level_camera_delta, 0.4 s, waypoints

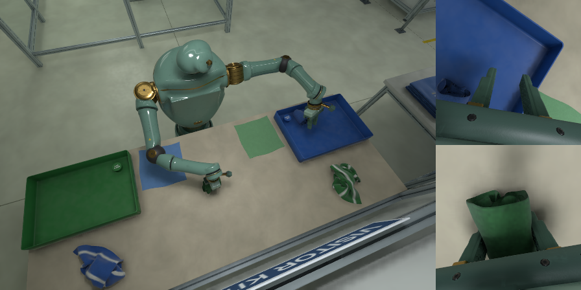R 12 1080 310, 0 100 0, 37 0 -93, 54. L 573 920 612, 26 91 -33, -77 -1 -63, 36. Base. Camera 1094, 4 89 46, 100 -4 0

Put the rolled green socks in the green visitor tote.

R500501499501500501496 L500500500 B500500500
